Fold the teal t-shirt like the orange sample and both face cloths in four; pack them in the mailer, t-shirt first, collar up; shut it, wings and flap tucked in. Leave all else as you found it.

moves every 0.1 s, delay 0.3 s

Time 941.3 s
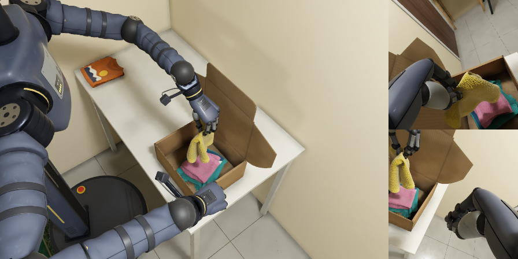C554 R507713341495597522581491558000t513542623i522549625m504551625r487551621l472553609e424645274 L508719406499600500424499565001t520462625i520444627m505448625r487453622l472451610e439675487

L503519495
L501520497
L500519498
L499512499
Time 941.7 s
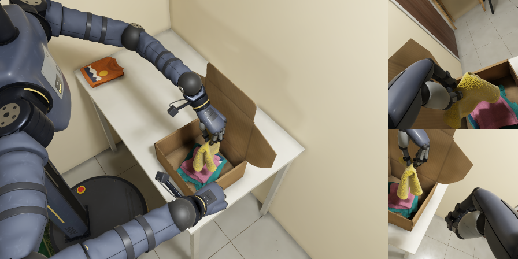C554 R507713342495597522581491558000t513542623i522549625m504551625r487551621l472553609e424645274 L512726401499600500424499565001t520462625i520444627m505448625r487453622l472451610e441677479

hold
L498500500
hold
hold
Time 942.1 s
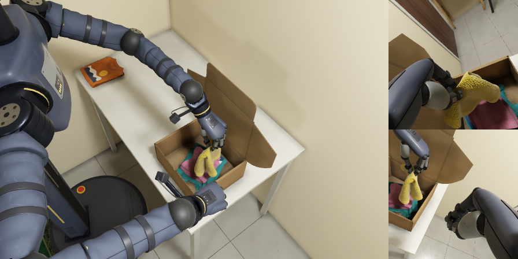C554 R507713342495597522581491558000t513542623i522549625m504551625r487551621l472553609e424645274 L513732400499600500424499565001t520462625i520444627m505448625r487453622l472451610e440680476

hold
L498499500
L498498500
hold
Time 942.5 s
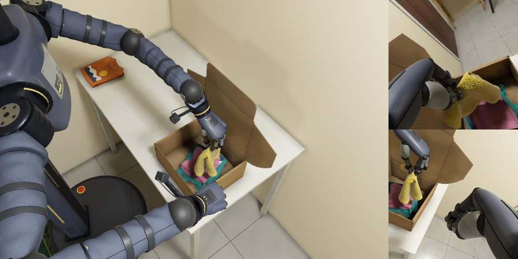C554 R507713342495597522581491558000t513542623i522549625m504551625r487551621l472553609e424645274 L513732400499600500424500565001t520462625i520444627m505448625r487453622l472451610e440680476

hold
hold
hold
L500503499500499500500e504495493
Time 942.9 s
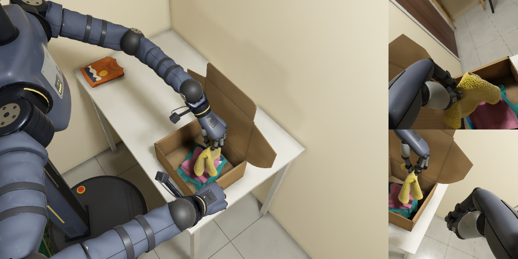C554 R507713342495597522581491558000t513542623i522549625m504551625r487551621l472553609e424645274 L514732400499600500424500565001t520462625i520444627m505448625r487453622l472451610e440680476

L503506498e505494490
L504508498500498500500e503497488
L501509499500498500500
L497509500500499499500
L494510502500499499500
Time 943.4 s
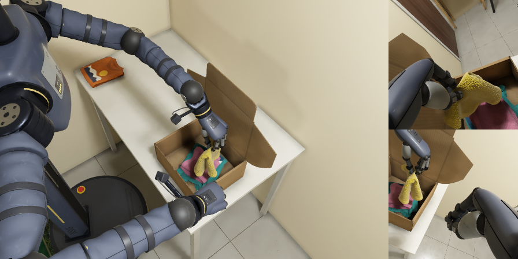C554 R507713342495597522581491558000t513542623i522549625m504551625r487551621l472553609e424645274 L515733400499600500423500564001t520462625i520444627m505448625r487453622l472451610e441678475

L491510504
L489509506
L487508507499500499500
L486508507
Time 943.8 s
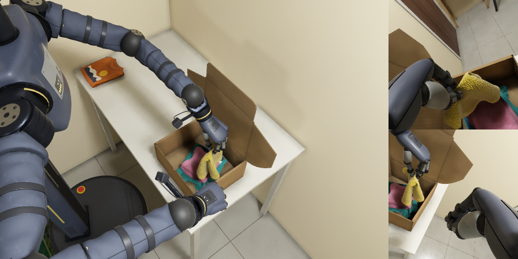C554 R507713341495597522581491558000t513542623i522549625m504551625r487551621l472553609e424645274 L515737400500600500421500562001t519462625i520444627m505448625r487453622l472451610e440680474

L486507508
L485507508499500499500
L485508508
L486509507
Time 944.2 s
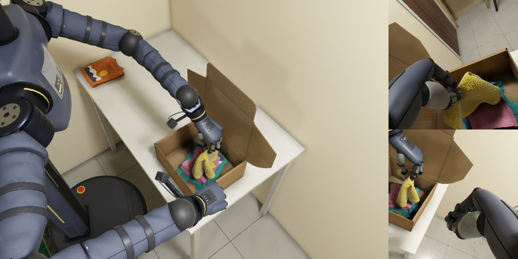C554 R507713342495597522581491558000t513542623i522549625m504551625r487551621l472553609e424645274 L511741402501600499421502562001t519461625i520444627m505448625r487453622l472451610e437683479

L487511507
L487512507500500499500
L487512506
L487512506499500499500
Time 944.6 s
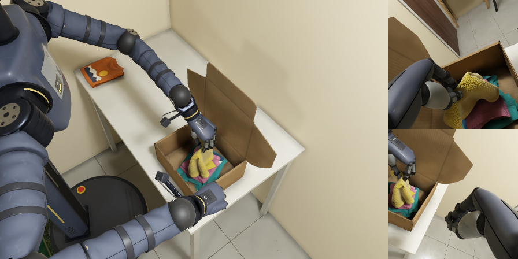C554 R507713342495597522581491558000t513542623i522549625m504551625r487551621l472553609e424645274 L506743406502600498421503562001t519461624i520444627m505448625r487453622l472451610e434687484

L488512506
L488514506
L489514505
L490514504500501499500
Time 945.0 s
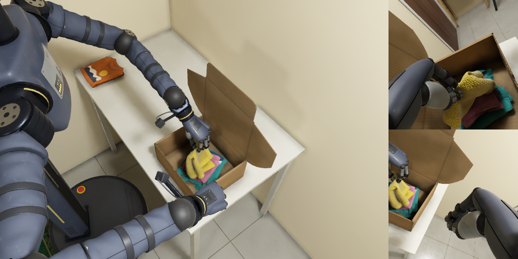C554 R507713342495597522581491558000t513542623i522549625m504551625r487551621l472553609e424645274 L501749409503600497421505561001t519461624i520444627m505448625r487453622l472451610e430690488

L491514504
L491514504e498502500
L492513503e499501499
L493513503499500500500e499502498
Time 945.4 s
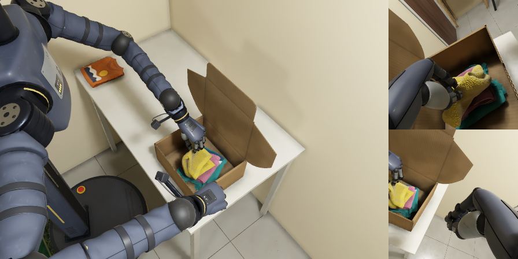C554 R507713342495597522581491558000t513542623i522549625m504551625r487551621l472553609e424645274 L497755411504600496422506562001t519461624i520444627m505448625r487453622l472451610e426694491

L494513502e499502497
L495512501e500502496
L496511501500500499500e501502495
L496511501e501502495
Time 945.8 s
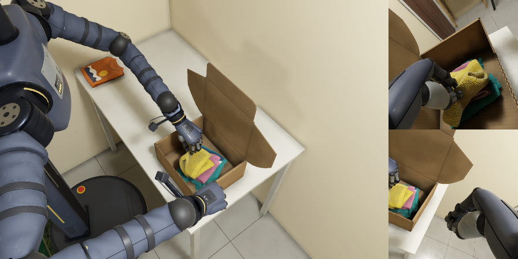C554 R507713342495597522581491558000t513542623i522549625m504551625r487551621l472553609e424645274 L495760412504600496422506562001t519461624i520444627m505448625r487453622l472451610e423696492

L496510501e502501495
L496509500e503500495
hold
hold
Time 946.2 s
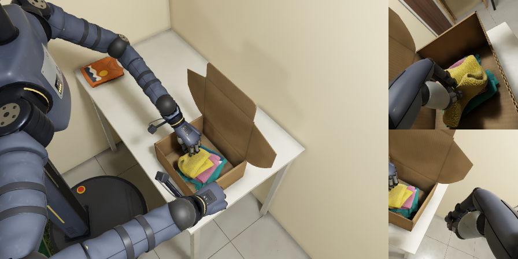C554 R507713342495597522581491558000t513542623i522549625m504551625r487551621l472553609e424644274 L493765413505600495422507562001t519461624i520443627m505448625r487453622l472451610e421698491

hold
hold
hold
L497502500498500498500
L495503501497500496500
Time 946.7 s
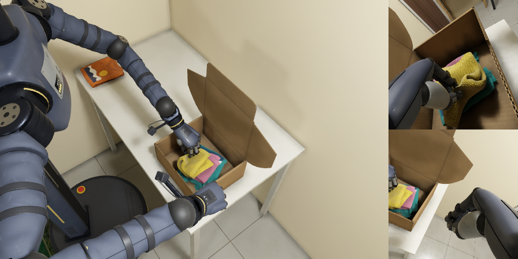C554 R507713342495597522581491558000t513542623i522549625m504551625r487551621l472553609e424645274 L493767414505600495422507562001t519461624i520443627m505448625r487453622l472451610e421699491

L494503502497500495500
L496502501497500496500
L497502500498500498500
hold
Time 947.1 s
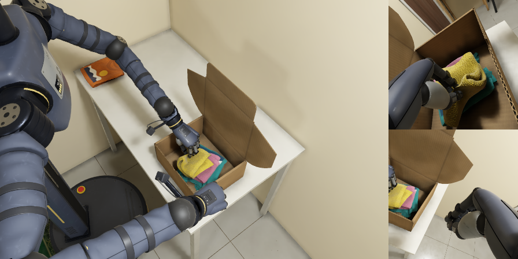C554 R507713342495597522581491558000t513542623i522549625m504551625r487551621l472553609e424645274 L492768414509599493422512562001t519461624i520443627m505448625r487453622l472451610e419700492

hold
hold
hold
hold
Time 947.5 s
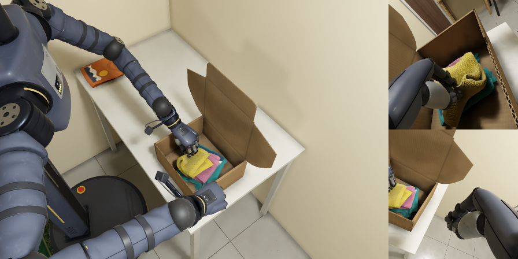C554 R507713342495597522581491558000t513542623i522549625m504551625r487551621l472553609e424645274 L492768414512599490422515561001t519461624i520443627m505448625r487453622l472451610e416702493

Lt498481492i500515494m500502498r500498500l499498500
Lt497496497i501502498m499492500r500492500l497489501
Lt496514500i501487499m499483501r498474502l499478501
Lt495521501i500483500m499480501r499475500l501477500
Lt496523500i500482498m500484500r501482500
Lt498512500i500490499m500492500r502492498l502492499
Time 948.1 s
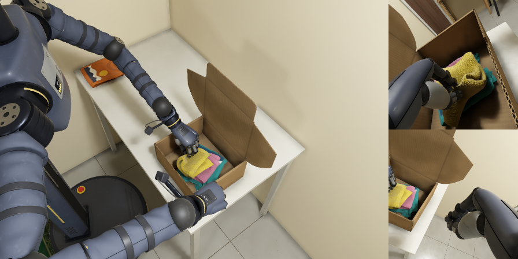C554 R507713342495597522581491558000t513542623i522549625m504551625r487551621l472553609e424645274 L492768414512599490422515561002t520461624i521442627m505445625r487450622l471448610e416702493

Lt500503500i500497499l501495499
hold
hold
hold
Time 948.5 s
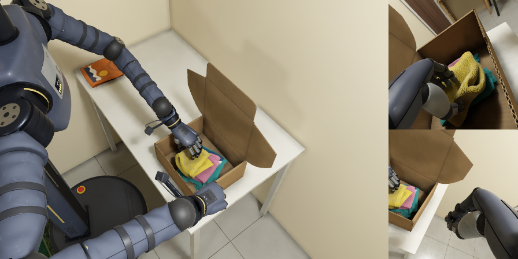C554 R507713342495597522581491558000t513542623i522549625m504551625r487551621l472553609e424645274 L492768414512599490422515561043t515483624i521424625m504425625r487425622l472425610e416702493

L497500500
L496500501
L496499501
L497498500502500502500
L497494499503500503500
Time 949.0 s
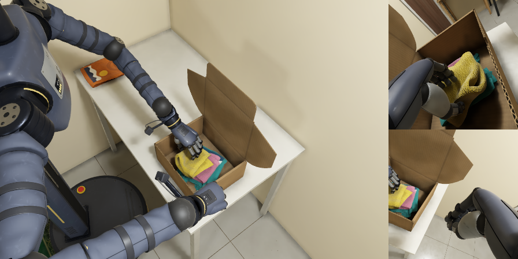C554 R507713342495597522581491558000t513542623i522549625m504551625r487551621l472553609e424645274 L492768414512599490422515561043t515482625i521424625m504424625r488424621l473422609e416702493

L498489499502500503500
L498485499502500503500
L499480499503500503500
L499477499502500503500
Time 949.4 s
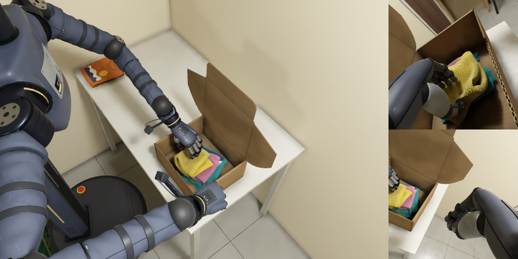C554 R507713342495597522581491558000t513542623i522549625m504551625r487551621l472553609e424645274 L491767415510599492422512561043t515482625i521424625m504424625r488424621l473422609e417701493

L499475500502499503500
L498474500502499503500e513484503
L498474500502499502500e514483502
L498475500502499502500
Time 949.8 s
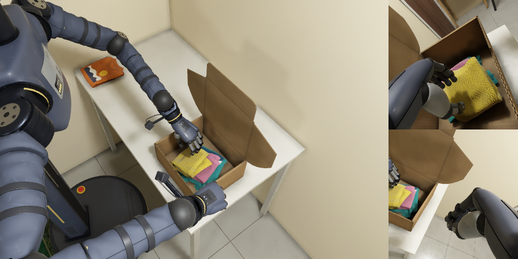C554 R507713342495597522581491558000t513542623i522549625m504551625r487551621l472553609e424645274 L492759415505600495421507562043t515482625i521424625m504424625r488424621l473422609e421697495

L498477501501499502500
L499479501501499502500
L499482501
L499488500501499501500
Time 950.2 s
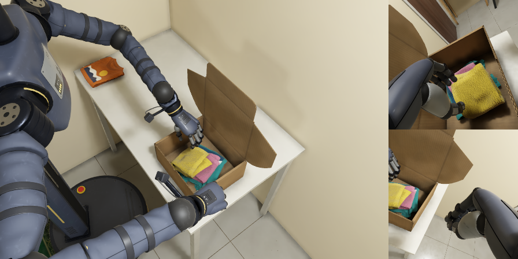C554 R507713342495597522581491558000t513542623i522549625m504551625r487551621l472553609e424644274 L491747415502600498420502560043t515482625i521424625m504424625r488424621l473422609e424691497

hold
L498499499
hold
hold
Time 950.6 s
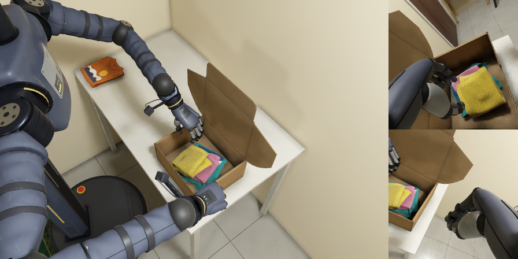C554 R507713342495597522581491558000t513542623i522549625m504551625r487551621l472553609e424644274 L491739416500600500419500559043t515482625i521424625m504424625r488424621l473422609e427687498

R498500500
R499499500
R501498501
R504496503499499499500
R506494505498499498500 L499501500
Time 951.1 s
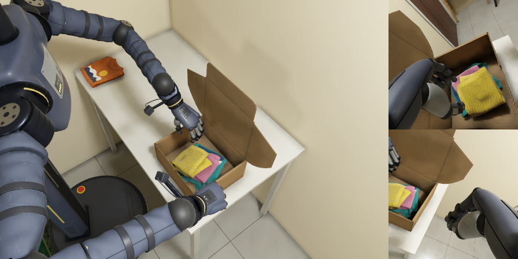C554 R507713342495597522581491558000t513542623i522549625m504551625r487551621l472553609e424644274 L491739416499600500419500559043t515482625i521424625m504424625r488424621l473422609e427687498

R507493507499498498500
R509491509499498498500
R511489510499498498500e525498510 Le503499497
R512488513499498498500e526499511
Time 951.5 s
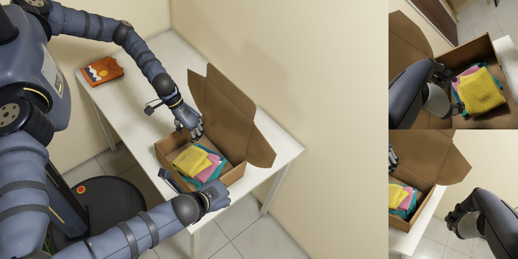C554 R510710343496598520580491559000t513542623i522549625m504551625r487551621l472553609e426644275 L491739416499600500419500559043t515482625i521424625m504424625r488424621l473422609e427687498

R513489516499498498500e527502512 Le503499496
R515486519500498497500e528503515
R513488521501498498500e528505515
R514486523502498498500e528508517
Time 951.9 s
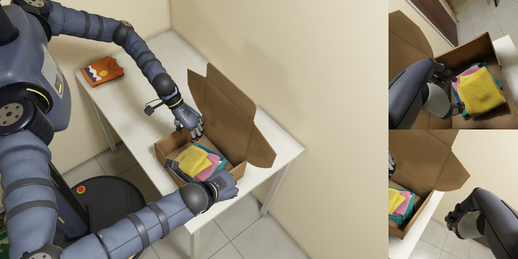C554 R516706348498598518578490562000t513542623i522549625m504551625r487551621l472553609e431643277 L491739416499600500419500559043t515482625i521424625m504424625r488424621l473422609e427687498

R514486525502498497500e528512518
R513487527503499498500e527515518
R513487527505500499500e528517520
R512487526506500499500e525522520
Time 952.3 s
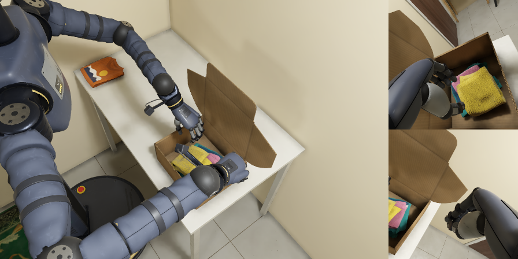C554 R522700356501598520576487564000t513542623i522549625m504551625r487551621l472553609e439645281 L491739416499600500419500559043t515482625i521424625m504424625r488424621l473422609e427688498

R512488524507501500500e523525521
R510490521508503501500e520528521
R510490518509504501500e517530521
R510492514510505502500e514533522
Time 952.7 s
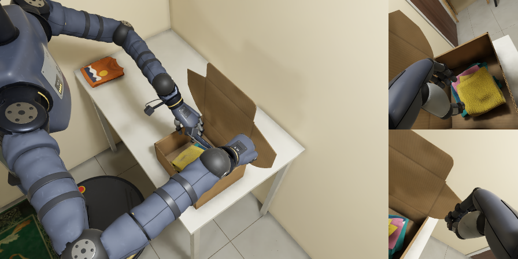C554 R529694370502596527575480564000t513542623i522549625m504551625r487551621l472553609e447651286 L491739416499600500419500559043t515482625i521424625m504424625r488424621l473422609e427688498

R510495508511506503500e511534522
R509499502511507504500e507535521
R508502497512509506500e505535521
R508505491512510506500e502535521
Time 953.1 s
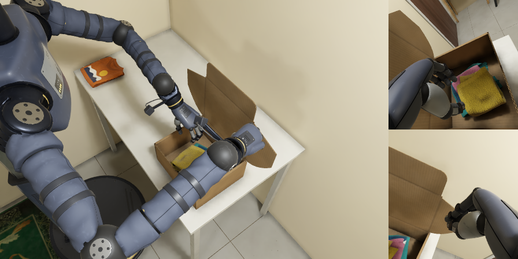C554 R533690377501592538578475557000t513542623i522549625m504551625r487551621l472553609e451662292 L492739416499600500419500559043t515482625i521424625m504424625r488424621l473422609e427687498

R507508486511510507500e499535521
R506512481511511508500e497533520
R505516478510511508500e495531519
R503518474509511508500e493528518
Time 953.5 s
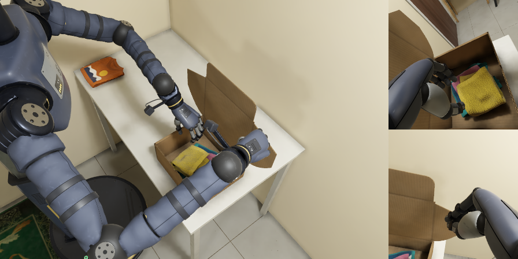C554 R538691376500583555588474540000t513542623i522549625m504551625r487551621l472553609e449676297 L492739416499600500419500559043t515482625i521424625m504424625r488424621l473422609e427687498

R500520472509512508500e492526517
R498522471508512508500e491523515
R497523471507510508500e493519514
R496522473507509507500e494516513
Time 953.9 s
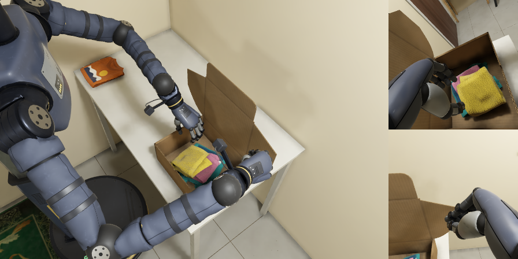C554 R541697367500574567596481521000t513542623i522549625m504551625r487551621l472553609e444689302 L492739416499600500419500559043t515482625i521424625m504424625r488424621l473422609e427687498

R494521475506509507500e494514512
R493519477505508506500e496512511
R493516480504507505500e498509509
R494514484503505504500e501506508
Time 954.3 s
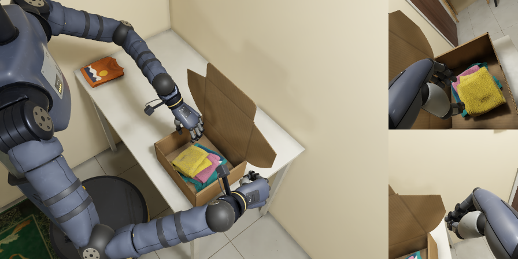C554 R540705356502567574599490506000t513542623i522549625m504551625r487551621l472553609e436698305 L491739416499600500419500559043t515482625i521424625m504424625r488424621l473422609e427687498

R495510488502504503500e504503507
R496506493e506501506
R497503497500501501500
hold
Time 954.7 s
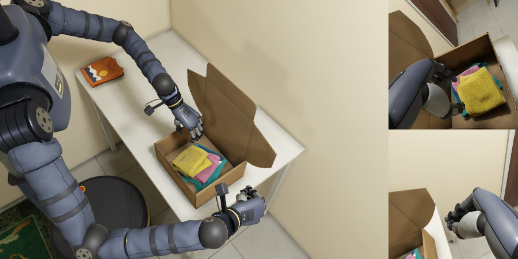C554 R538713347505562578600499495000t513542623i522549625m504551625r487551621l472553609e431703306 L491739416499600500419500559043t515482625i521424625m504424625r488424621l473422609e427688498

hold
hold
hold
hold
R497500500
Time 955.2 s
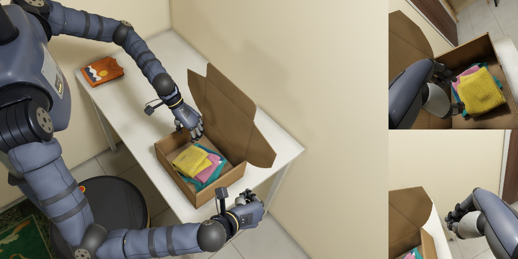C554 R538714346505562579600500493000t513542623i522549625m504551625r487551621l472553609e430703307 L491739416499600500419500559043t515482625i521424625m504424625r488424621l473422609e427687498

hold
R498501499
R498501499
hold
Rt500502499i501504501r500501501l500501500 L497500501t500502500i500498500m500498500r500498500l500498500
R500500501t500493501i502511502m500508501r499509501l498508501 L494497504498497500500
R502500502t500479501i502526503m500517501r500515501l499519501 L491493508497494501500i500499500l500499500
